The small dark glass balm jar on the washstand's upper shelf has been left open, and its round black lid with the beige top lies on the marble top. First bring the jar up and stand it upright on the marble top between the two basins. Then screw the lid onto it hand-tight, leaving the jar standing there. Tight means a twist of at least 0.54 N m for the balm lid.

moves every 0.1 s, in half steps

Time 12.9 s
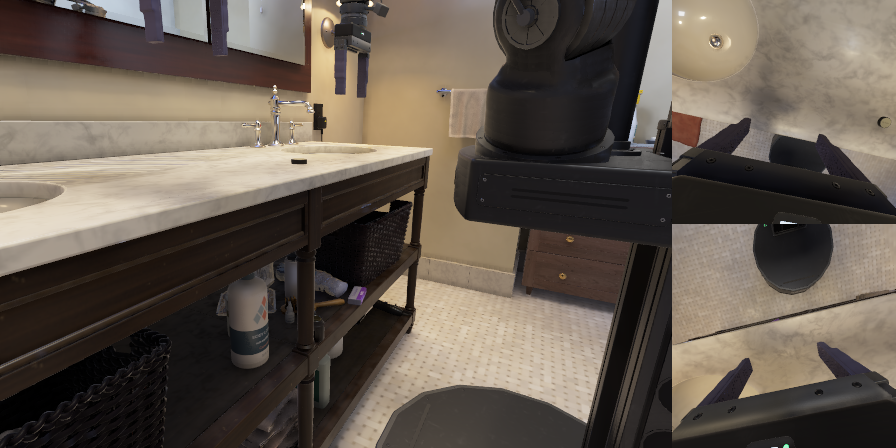C516 R509487499500600500453500412110e586398471 L444476403500600500547500588110e523402371

R502498499500500500460 L502498499
R509508492497506499460
R519524482493516500460
R530542472487526502500
R539558461481536501500
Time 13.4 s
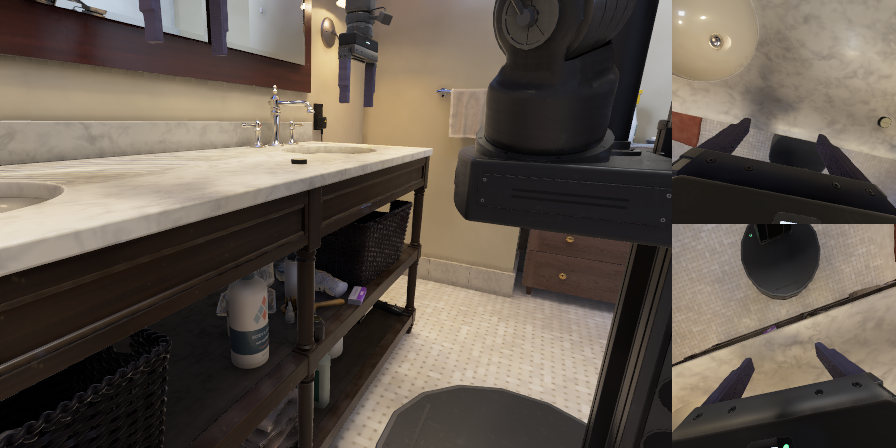C516 R513494494499600493440494420099e588397471 L444476402500600500547500588110e523402371

R544570455478542500460
R546578451476546500468
R545584452472548502500
R541588454472550502500
R537588455471548500500
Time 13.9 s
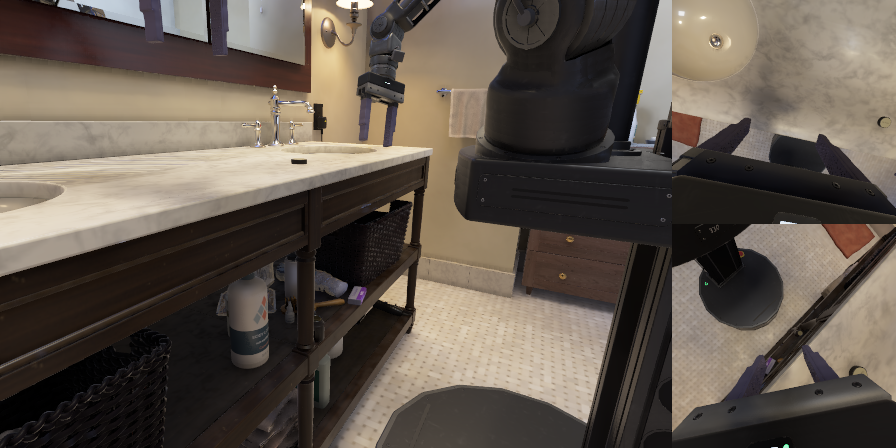C516 R525517481491595471412478458062e592398475 L444476403500600500547500588110e523402372

R534588457470546502500
R529590461470546502500
R525594466470548502500
R519596468470546502500
R516596470468544500500
